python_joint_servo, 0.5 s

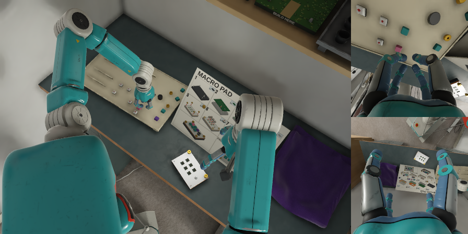R joints 122 17 -60 52 109 -115 -21, 419 35 559, 0 0 -100, -1 100 0, 126, tips 0 -73 123, 72 0 123, 0 72 123, -72 0 123. L joints 42 99 -82 114 -97 48 50, 286 513 91, -1 0 -100, 93 36 -1, 20, tips 0 17 124, 16 0 123, 0 -16 123, -17 0 123. Torso joints 475. Base. Camera 193 -184 1245, 15 46 -88, 97 -25 4
right.servo_j([2.123, 0.297, -1.046, 0.909, 1.897, -2.005, -0.366])
right.gripper.move(0.126)
right.move_thumb(0.000, -0.073, 0.123)
right.move_index(0.072, 0.000, 0.123)
right.move_middle(0.000, 0.072, 0.123)
right.move_ring(-0.072, 0.000, 0.123)
left.servo_j([0.741, 1.727, -1.432, 1.993, -1.700, 0.840, 0.868])
left.gripper.move(0.020)
left.move_thumb(0.000, 0.017, 0.124)
left.move_index(0.016, 0.000, 0.123)
left.move_middle(0.000, -0.016, 0.123)
left.move_ring(-0.017, 0.000, 0.123)
torso.move(0.475)
base.move(0.000, 0.000, 0.000)

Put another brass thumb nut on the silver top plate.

left.servo_j([0.796, 1.569, -1.373, 1.541, -1.455, 0.958, 0.991])
left.move_thumb(0.000, 0.018, 0.123)
left.move_middle(0.000, -0.016, 0.122)
